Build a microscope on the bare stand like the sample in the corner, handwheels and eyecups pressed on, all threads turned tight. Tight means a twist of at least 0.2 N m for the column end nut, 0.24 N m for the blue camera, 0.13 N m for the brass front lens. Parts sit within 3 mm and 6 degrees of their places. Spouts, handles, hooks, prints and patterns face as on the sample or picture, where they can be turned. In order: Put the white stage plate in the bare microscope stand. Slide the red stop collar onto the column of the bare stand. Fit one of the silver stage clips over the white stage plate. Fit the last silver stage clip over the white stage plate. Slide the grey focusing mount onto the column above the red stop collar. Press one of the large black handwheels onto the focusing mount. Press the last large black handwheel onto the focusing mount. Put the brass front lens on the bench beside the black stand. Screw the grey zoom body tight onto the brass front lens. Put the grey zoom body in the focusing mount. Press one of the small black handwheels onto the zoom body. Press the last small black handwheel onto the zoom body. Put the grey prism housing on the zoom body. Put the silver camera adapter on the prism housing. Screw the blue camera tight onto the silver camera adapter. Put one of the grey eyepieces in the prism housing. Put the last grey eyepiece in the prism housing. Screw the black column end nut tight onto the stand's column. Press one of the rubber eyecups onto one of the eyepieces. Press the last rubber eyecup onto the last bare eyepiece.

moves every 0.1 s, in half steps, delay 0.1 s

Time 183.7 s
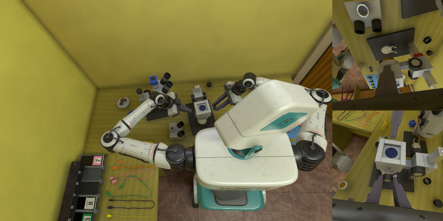C563 R536765382443582491484500599028e642713356 L499763376558581509486499599000e409702315

hold
L499500498500500500500
hold
L501500502
R498500501 L506500501
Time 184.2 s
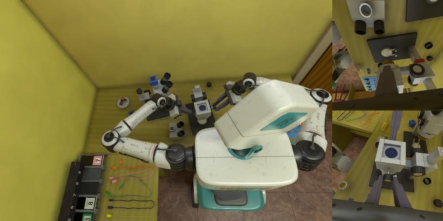C563 R536765382443582491484500599028e642713356 L499765376557582509484500599000e409702315

R496498501 L508500501
R494498499 L511500502
R494500499 L511500502
R493500498 L511500502
R493500498 L511500502
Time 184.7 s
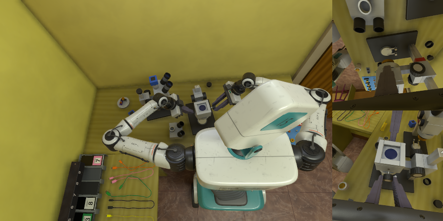C563 R534765382443582491484500599028e641713356 L501765376557582509484500599000e410703318

R494500499 L511500502498500501500
R494500499 L511502502
R492500499
R490500497
R490500497
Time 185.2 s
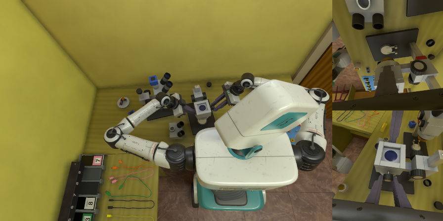C563 R532765381443582491484500599028e639713357 L504765377556582509484501599000e411704320

R489500498
R487498500
R490498500
R494498499
hold
